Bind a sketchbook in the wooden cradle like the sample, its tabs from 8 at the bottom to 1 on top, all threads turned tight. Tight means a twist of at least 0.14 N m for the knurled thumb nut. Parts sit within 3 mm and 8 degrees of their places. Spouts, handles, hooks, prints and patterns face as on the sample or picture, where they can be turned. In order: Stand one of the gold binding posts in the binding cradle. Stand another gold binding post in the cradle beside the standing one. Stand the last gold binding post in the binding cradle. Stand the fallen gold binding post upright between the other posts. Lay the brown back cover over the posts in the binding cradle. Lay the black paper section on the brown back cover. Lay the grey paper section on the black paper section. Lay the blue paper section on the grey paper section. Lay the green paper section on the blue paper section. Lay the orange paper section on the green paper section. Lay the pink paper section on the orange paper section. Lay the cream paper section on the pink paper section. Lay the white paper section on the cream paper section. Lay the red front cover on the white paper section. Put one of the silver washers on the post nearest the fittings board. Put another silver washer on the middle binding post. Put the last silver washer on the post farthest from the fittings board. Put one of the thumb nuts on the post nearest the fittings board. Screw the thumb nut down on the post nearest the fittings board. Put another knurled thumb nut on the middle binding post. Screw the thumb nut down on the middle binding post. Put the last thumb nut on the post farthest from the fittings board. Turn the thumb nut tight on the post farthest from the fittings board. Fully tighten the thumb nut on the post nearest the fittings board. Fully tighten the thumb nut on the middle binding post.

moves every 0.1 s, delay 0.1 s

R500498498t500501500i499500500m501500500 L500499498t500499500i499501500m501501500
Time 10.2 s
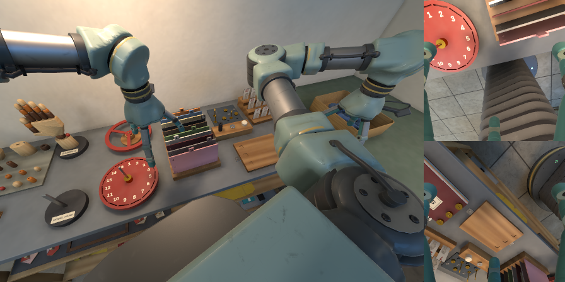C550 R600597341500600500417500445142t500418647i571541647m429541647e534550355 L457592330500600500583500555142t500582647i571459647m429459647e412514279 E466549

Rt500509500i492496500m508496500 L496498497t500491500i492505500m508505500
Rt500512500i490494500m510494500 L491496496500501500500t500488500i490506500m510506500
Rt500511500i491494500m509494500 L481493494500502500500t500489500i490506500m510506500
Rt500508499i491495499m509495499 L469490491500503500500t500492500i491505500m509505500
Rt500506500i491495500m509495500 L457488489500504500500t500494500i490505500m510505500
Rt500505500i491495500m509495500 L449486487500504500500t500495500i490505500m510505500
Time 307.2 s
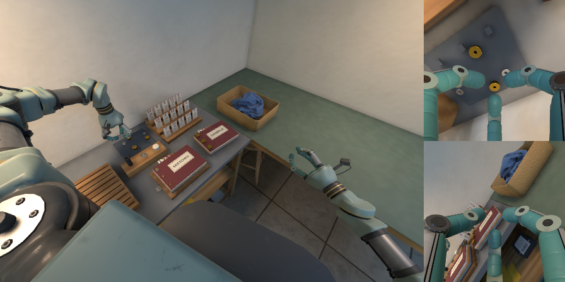C548 R582624348461502592510599502026t500479646i518510646m482511646e616612224 L392639383501600499431500428027t500521633i518489632m481490633e382553317 E528548

L483526512501492501500
L491518506501495500500
L496509502
hold
L500499499
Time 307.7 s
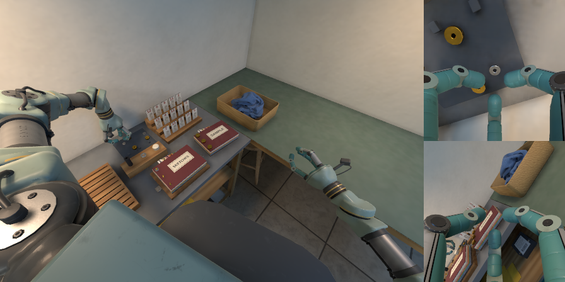C548 R587627346460502592510599502026t500479646i518510646m482511646e621614222 L390651384500600499439500421027t500521633i518489632m481490633e393560321 E528548

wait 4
L501498498
hold
hold
L501498498
hold
hold
hold
L500505498
L499512498501500501500
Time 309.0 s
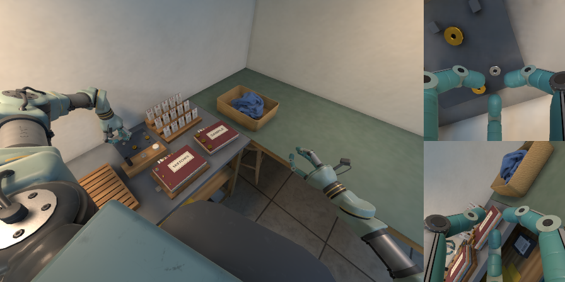C548 R582624348461502592510599502026t500479646i518510646m482511646e616612224 L386649387500600500438500421027t500521633i518489632m481490633e389558325 E528548

L500517498
L500517498
L501514498
L500510498
L501505499
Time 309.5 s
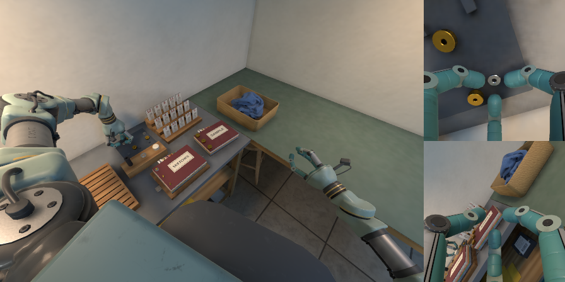C548 R587627346460502592510599502026t500479646i518510646m482511646e621614222 L390658384499600500439500421027t500521633i518489632m481490633e395563323 E528548

hold
hold
hold
Lt500495499i497502500m504502500
Lt500494499i496502500
Lt500495500i496502500m504502500
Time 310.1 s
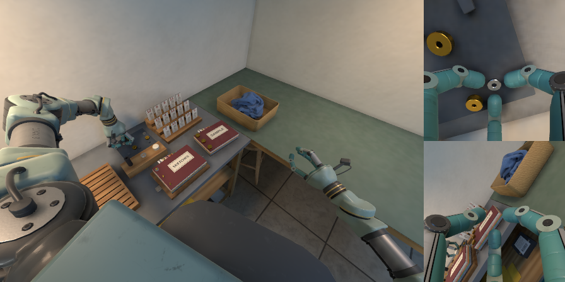C548 R586627346460502592510599502026t500479646i518510646m482511646e621614222 L390660384500600500439500421026t500521633i518490632m482490633e396564323 E528548

Lt500496500i496502500m504502500
Lt500497500i496502500m504502500
Lt500496500i496502500m504502500
Lt500496500i496503500m504502500
Lt500496500i496503500m504502500
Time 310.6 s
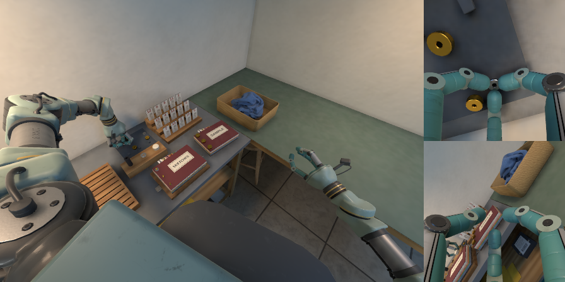C548 R587627346460502592510599502026t500479646i518510646m482511646e621614222 L390660384500600500439500421012t500513632i512493632m488493633e396564323 E528548

Lt500499499i498502498m503501498
Lt500497497i495503496m505503496
Li495503495m505503495
Li495502496
Le500507499
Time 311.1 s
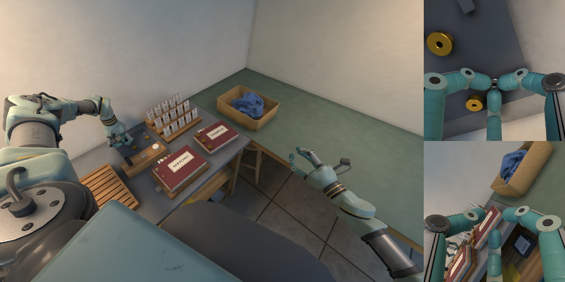C548 R582624348461502592510599502026t500479646i518510646m482511646e616612224 L386657387500600500438500421011t500513633i512493633m489493633e392562326 E528548

hold
Le498512496
hold
Le499512497
Le499512496
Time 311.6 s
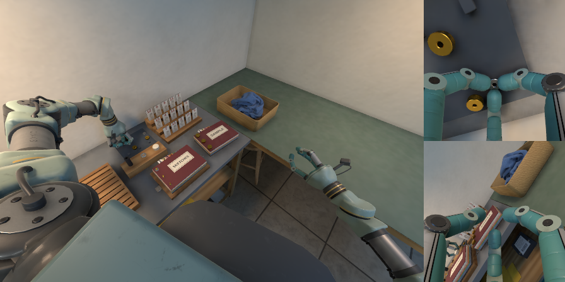C548 R582624348461502592510599502026t500479646i518510646m482511646e616612224 L386657387500600500438500421011t500513633i512493633m488493633e390565325 E528548

hold
Le500513497
hold
Le501514497
Le501514497
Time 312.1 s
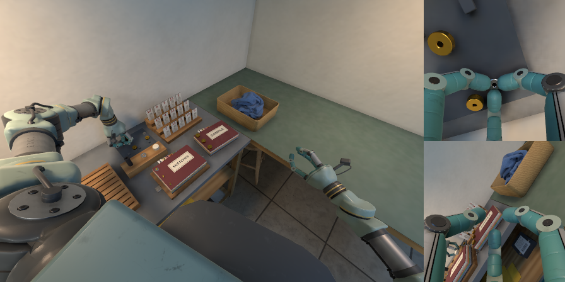C548 R582624348461502592510599502026t500479646i518510646m482511646e616612224 L386657387500600500438500421011t500513633i512493633m488493633e390569322 E528548

hold
Le502515498
hold
Le503516497
Le503515497
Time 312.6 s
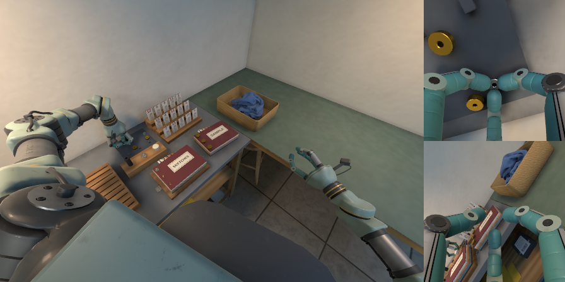C548 R582624348461502592510599502026t500479646i518510646m482511646e616612224 L386657387500600500438500421011t500513633i512493633m488493633e389573321 E528548

Lm504503497e504517497
L500498498500500500500e504515498
Le505516497
Le506517499
Le507517499
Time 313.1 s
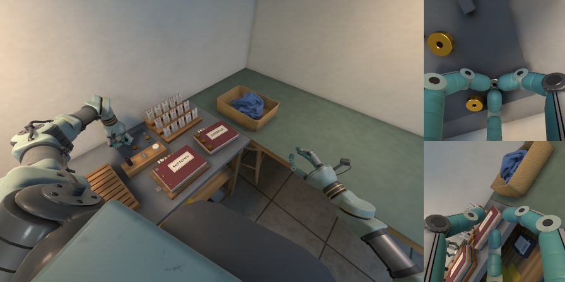C548 R582624348461502592510599502026t500479646i518510646m482511646e616612224 L386657387500600500438500421011t500513633i512493633m488493633e390579319 E528548

Le508517499
Le508515500
L500495499
L500491498
L500487499
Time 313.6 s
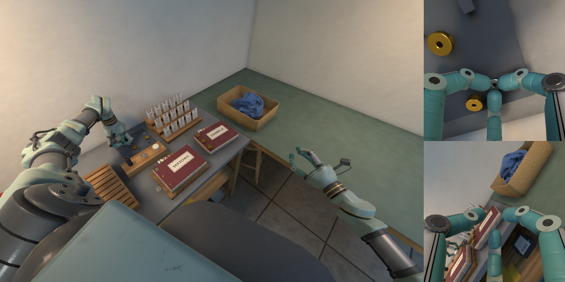C548 R582624348461502592510599502026t500479646i518510646m482511646e616612224 L386657387500600500438500421011t500513633i512493633m488493633e392585318 E528548

L501486498
L502484497
L504482495
L509473490e485482493
L517464485e479475488
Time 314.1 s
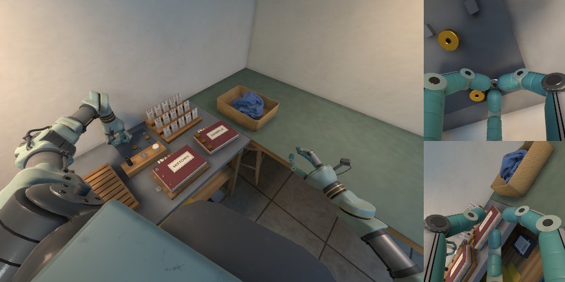C548 R582624348461502592510599502026t500479646i518510646m482511646e616612224 L386651387500600500438500421011t500513633i512493633m488493633e388581316 E528548

L525456478500501500500e475469484
L530454473e476467483
L534456469500502499500e479467485
L537460467500502499500e482468485
L541470464499502499500
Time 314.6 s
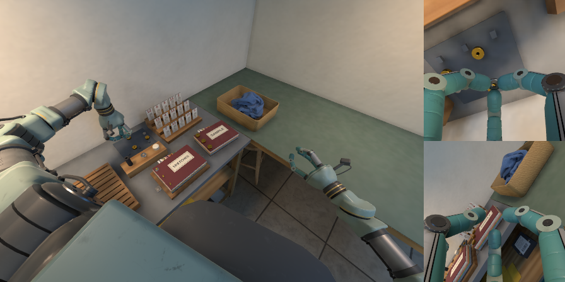C548 R582624348461502592510599502026t500479646i518510646m482511646e616612224 L396635379499600501437500422011t500513633i512493633m488493633e380569310 E528548

L544479461499502500500t500496497i496504497
L547488458499502500500
L548492456500502499500
L548495456500502499500e499514494
L548498456500503499500e502516498
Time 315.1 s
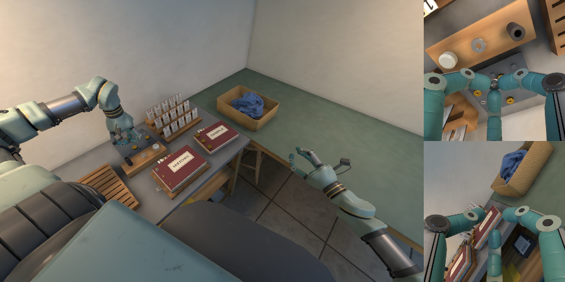C548 R582624348461502592510599502026t500479646i518510646m482511646e616612225 L417627362499600500435500424011t500513633i512493633m488493633e375564305 E528548

L548502457
L548506457500503500500
L548511458
L548516458499502499500
L544520462499502499500
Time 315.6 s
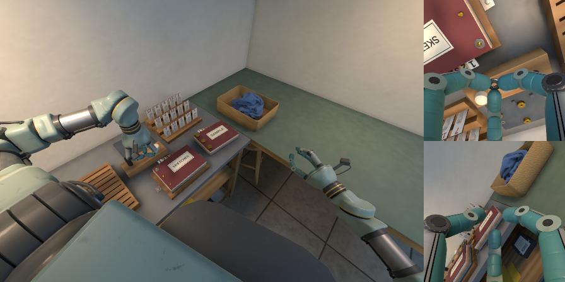C548 R582624348461502592510599502026t500479646i518510646m482511646e616612225 L435629346499600501432500426011t500513633i512493633m488493633e377570306 E528548

L537522468
L525520478
L514517487500501500500
L506510494
Lm503503498
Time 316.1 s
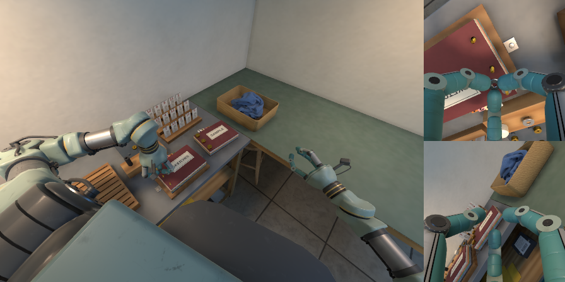C548 R586627346460502592510599502026t500479646i518510646m482511646e621614223 L454641331499600500431499427011t500513633i512493633m488493633e389587306 E528548

hold
hold
hold
hold
L499499499
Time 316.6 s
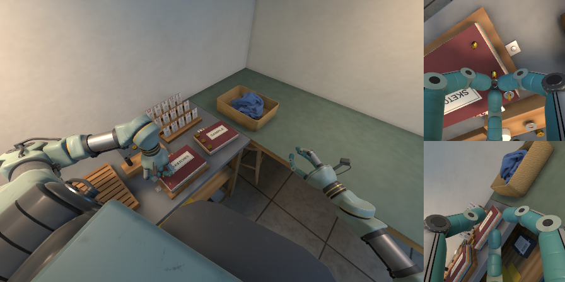C548 R582624348461502592510599502026t500479646i518510646m482511646e616612225 L450639334500600500431500428011t500513633i512494633m488494633e385585309 E528548

hold
hold
hold
L500503499
L500506499
L500508498
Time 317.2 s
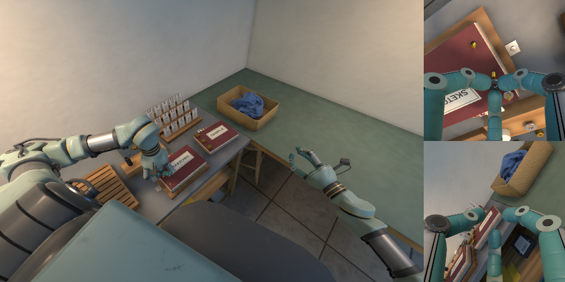C548 R582624348461502592510599502026t500479646i518510646m482511646e616612225 L450640334500600500431500428011t500513633i512494633m488494633e384585309 E528548

L500507498
L500507498
L500507499
L500508499
L500508499i496502497m505503497
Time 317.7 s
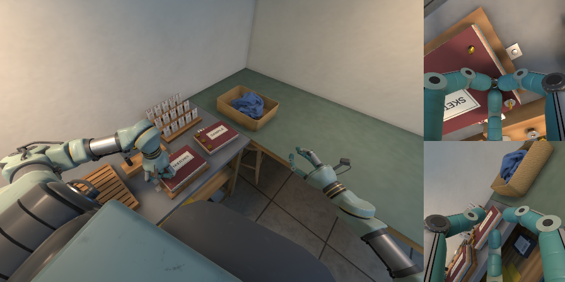C548 R582624348461502592510599502026t500479646i518510646m482511646e616612225 L450644334500600500431500428011t500513633i512494633m488494633e385587308 E528548

L500506499
hold
hold
hold
L500498499t500498498i497501498m503502498
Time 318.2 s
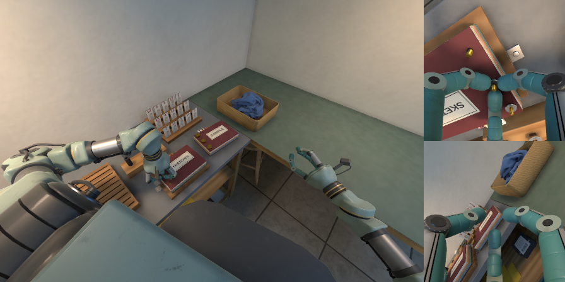C548 R582624348461502592510599502026t500479646i518510646m482511646e616612225 L450646334500600500431500428011t500513632i512493633m488494633e385588307 E528548

Lt500499500i499500500m501500500
L500497499t500502500i501499500m499499500
L500496499t500503500i503499500m497498500
L500492499t500505500i504498500m496498500
L500488499t500507500i506497500m494496500
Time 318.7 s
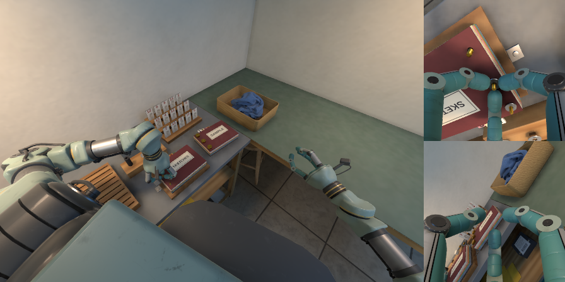C548 R582624348461502592510599502026t500479646i518510646m482511646e616612225 L450645334500600500431500428015t500515632i513493633m486493633e385588307 E528548

L500482499
L500478499i503498500m497498499
L498477501
L496479505
L490479516
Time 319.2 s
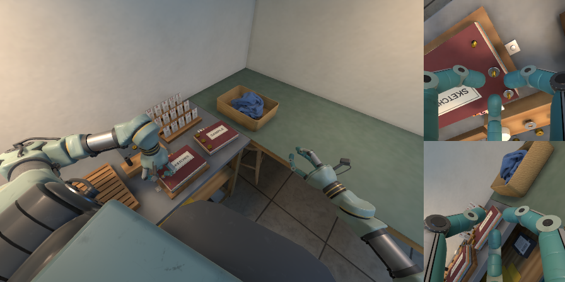C548 R582624348461502592510599502026t500479646i518510646m482511646e616612225 L449638334500600500431500428026t500521632i518490633m482490632e384584309 E528548

L483478528
L476478539
L472481547
L469485550
L468489551
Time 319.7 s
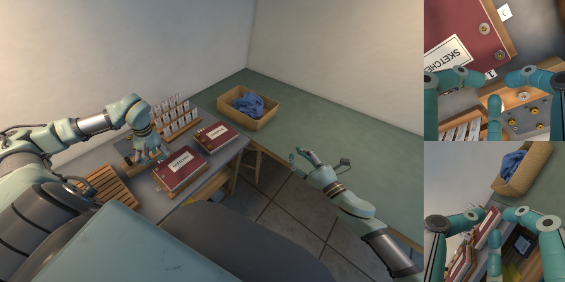C548 R582624348461502592510599502026t500479646i518510646m482511646e616612225 L441630349500600500431499428027t500521632i519490633m481490632e382576311 E528548

L468493551
L469497551
L469500551
L469502551
L469503551
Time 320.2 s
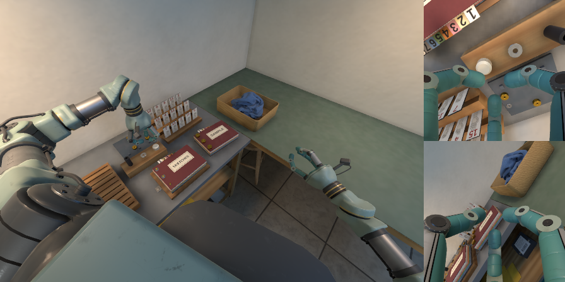C548 R582624348461502592510599502026t500479646i518510646m482511646e616612225 L426628373500600499431499428027t500521632i519490633m481490632e385573316 E528548

L469504551501500500500
L470506550
L470510549e528499527
L472518546e532499529
L475527542e537500530
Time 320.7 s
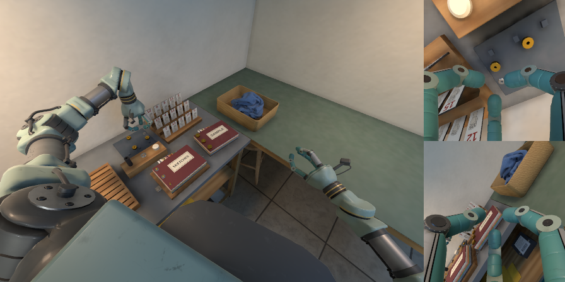C548 R586627346460502592510599502026t500479646i518510646m482511646e621614222 L418634390501600499431500428027t500521632i519490633m481490632e397577321 E528548

L479535534
L485538526
L490533515
L496525507
L498513502
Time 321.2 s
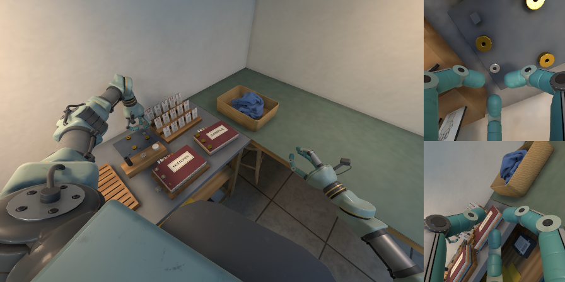C548 R586627346460502592510599502026t500479646i518510646m482511646e621614222 L411649402501600499431500428027t500521632i519490633m481490632e413579332 E528548

hold
hold
L501499498
hold
hold
hold
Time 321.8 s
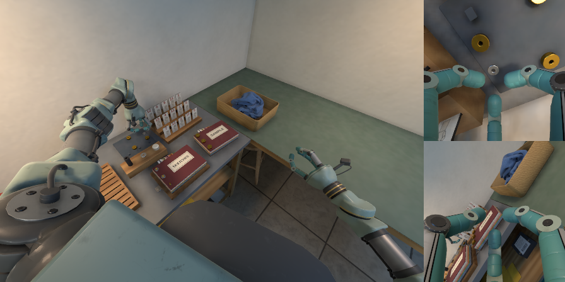C548 R586627346460502592510599502026t500479646i518510646m482511646e621614222 L410651403500600500431500428027t500521632i519490633m481490632e416581333 E528548

hold
L501497497
hold
L501497497
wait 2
L501498498
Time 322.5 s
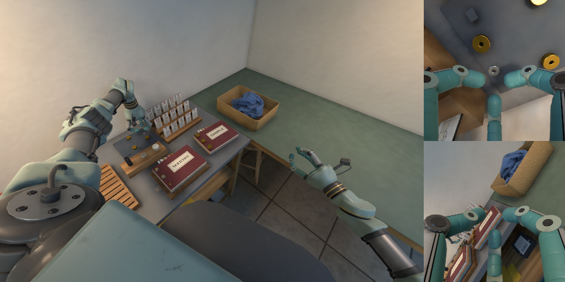C548 R586627346460502592510599502026t500479646i518510646m482511646e621614222 L410651403500600500431500428027t500521632i519490633m481490632e415581333 E528548

hold
L501502498
L501509498
L501515498
L501518498
L501516498
L501512498
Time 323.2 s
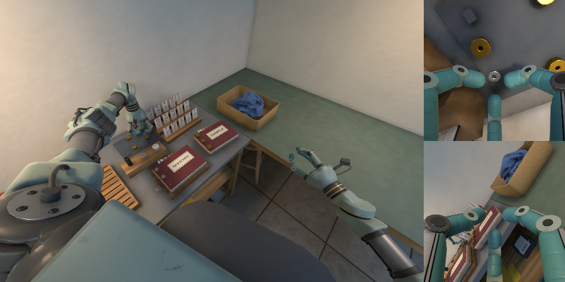C548 R586627346460502592510599502026t500479646i518510646m482511646e621614222 L411656403500600500431500428027t500521632i519490633m481490632e418582334 E528548

L501507498
hold
hold
hold
Lt500495500i496502500m504502500
Li495502500
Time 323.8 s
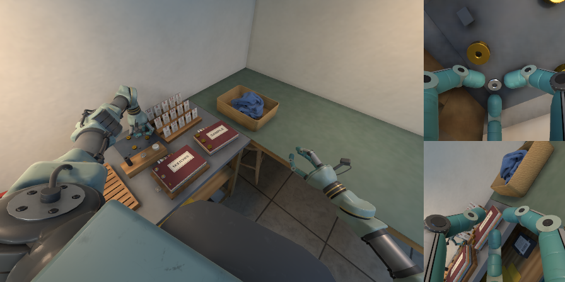C548 R586626346460502592510599502026t500479646i518510646m482511646e621614222 L411660403500600500431500428027t500521632i519490633m481490632e421584334 E528548

Lt500495500m504502500
Lt500496500i495503500m504502500
Lt500497500i496503500m504502500
L500498497t500496500i496503500m504502500
Lt500496500i495503500m504502500
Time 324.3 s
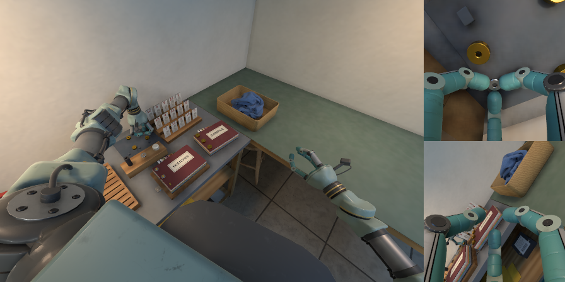C548 R586627346460502592510599502026t500479646i518510646m482511646e621614222 L411660403500600500431500428014t500515632i512493633m487492633e421584334 E528548

Lt500501500i499500500m501500500
Lt500499498i496502497m503502497
Lt500498497i495503495m505503496
L501498498
L501495498
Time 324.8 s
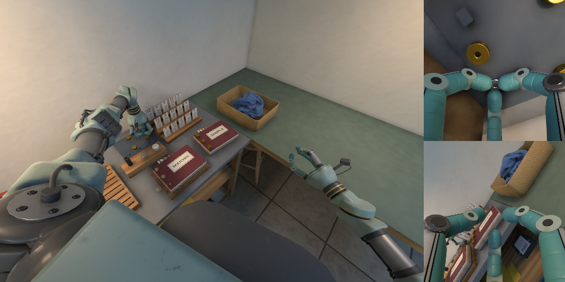C548 R586627346460502592510599502026t500479646i518510646m482511646e621614222 L410660403500600500431500428011t500514632i511494633m488493633e420584334 E528548

L501491498i495502497
L501487498
L501485497
L501483496
L501481493
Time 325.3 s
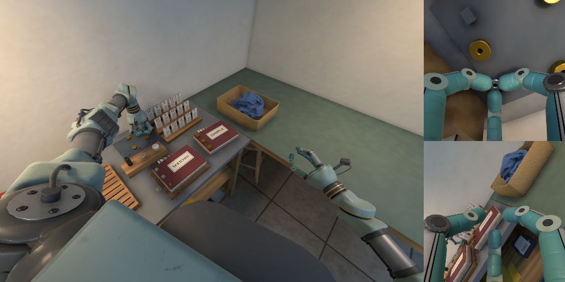C548 R586626346460502592510599502026t500479646i518510646m482511646e621614222 L411657403500600500431500428011t500514632i511494633m488493633e418583334 E528548

L502473486
L504464477
L506455467500501500500
L508451458500502500500
L511455451500502499500
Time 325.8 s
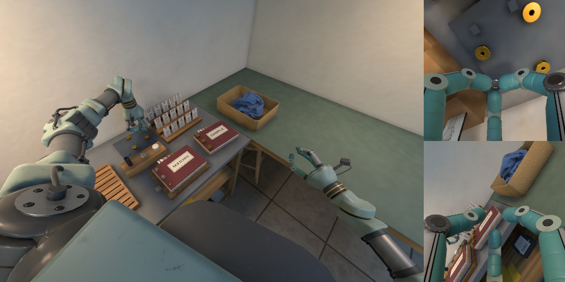C548 R586626345460502592510599502026t500479646i518510646m482511646e621614222 L412643395500600500431500428011t500514632i511494633m488493633e400577323 E528548

L513462446500502499500
L516472443499503499500
L518480440499503500500
L523488438499503500500
L527492436500503499500
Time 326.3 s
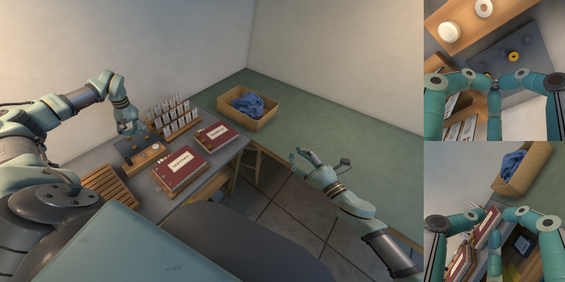C548 R582624348461502592510599502026t500479646i518510646m482511646e616612224 L414628376499600501428500431011t500514632i511494633m488493633e379560313 E528548

L533495436500503499500
L538498437499503499500
L542502441499503499500
L543505446499503499500
L540507455
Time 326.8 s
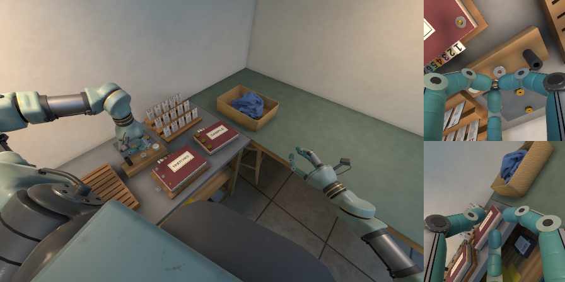C548 R582624348461502592510599502026t500479646i518510646m482511646e616612225 L427627353499600501425500434011t500514632i511494633m488493633e376550308 E528548

L536507463500502499500
L532507470500502499500e509536508
L534507470500502499500e513549508
L540509467499502500500e521565511
L543513466500502500500e529570512
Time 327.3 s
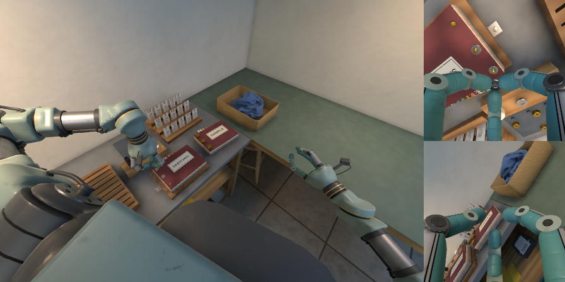C548 R582624348461502592510599502026t500479646i518510646m482511646e616612225 L445631336500600500423500437011t500514632i511494633m488493633e380567312 E528548

L541516469500502500500e533565512
L532518476500502500500e527551507
L520517485e519535502
L509512492e510520499
hold
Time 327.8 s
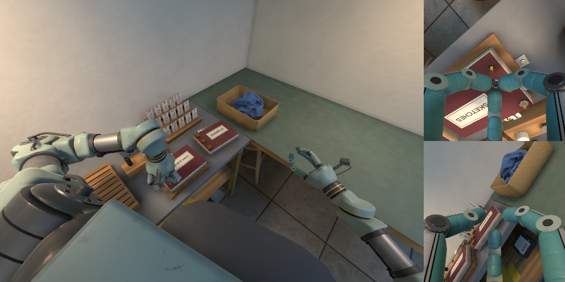C548 R586627346460502592510599502026t500479646i518510646m482511646e620614223 L462640323500600500421500438011t500514632i511494633m488493633e393588311 E528548

hold
hold
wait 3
L499499500
hold
hold
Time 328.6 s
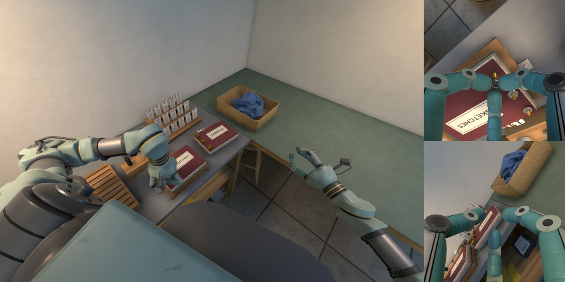C548 R586627346460502592510599502026t500479646i518510646m482511646e621614223 L463642323500600500421500438011t500514632i511494633m488493633e394590311 E528548

L500499500
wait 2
L500500499
L500502498
L501506498
L501507498
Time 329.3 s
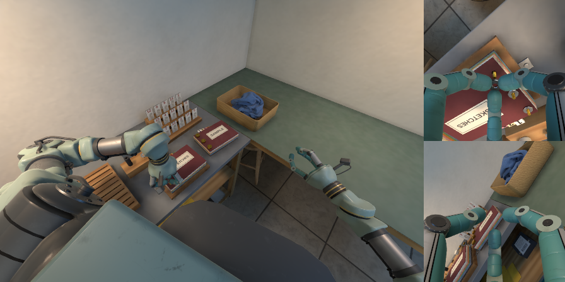C548 R582624348461502592510599502026t500479646i518510646m482511646e616612225 L458640326500600500421500439011t500514632i511494633m488493633e390588314 E528548

L500507499
L500507499
L500507499
L500508499
L500508499
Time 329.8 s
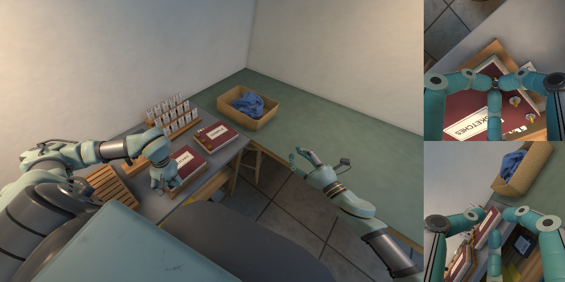C548 R582624348461502592510599502026t500479646i518510646m482511646e616612225 L459643326500600500421500439011t500514632i511494633m488493633e390590312 E528548

Li496503497
L500502499
hold
hold
hold
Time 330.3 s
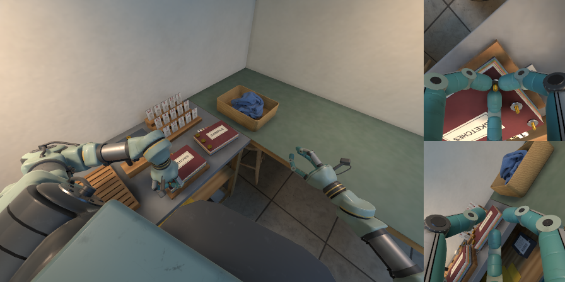C548 R582624348461502592510599502026t500479646i518510646m482511646e616612225 L459646326500600500421500439011t500514632i511494633m488493633e390591312 E528548

Lt500498499i498501499m503501498
L500498499t500499500i499500500m501500500
L500497499t500502500i501499500m499499500
L500496499t500503500i503498500m497499500
L500492499t500505500i504498500m496498500
L500488499t500506500i507496500m494497500
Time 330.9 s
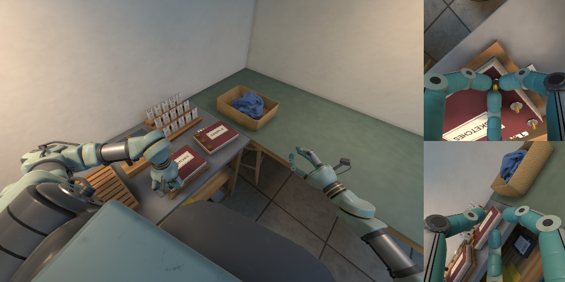C548 R582624348461502592510599502026t500479646i518510646m482511646e616612225 L459645326500600500421500439015t500516632i512493633m487492633e390590312 E528548

L500482499
L500477499
L500476499
L500478499
L500484499
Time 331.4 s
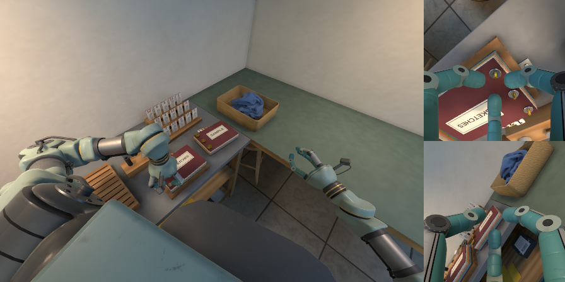C548 R582624348461502592510599502026t500479646i518510646m482511646e616612225 L459638326500600500421500439026t500521632i518490633m482490633e390587314 E528548

hold
hold
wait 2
Lt500502503i502499502m498499502
Lt500515511i513492511m487492511
Lt500534516i532481516m468481516
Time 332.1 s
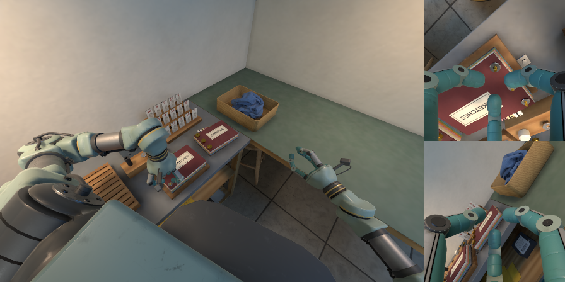C548 R582624348461502592510599502026t500479646i518510646m482511646e616612225 L459634326500600500421500439029t500523634i520489634m481489634e390586316 E528548

Lt500547512i545473512m454473512
Lt500544504i541476503m459476503
Lt500530499
Li511494497m489494497
Lt500505499
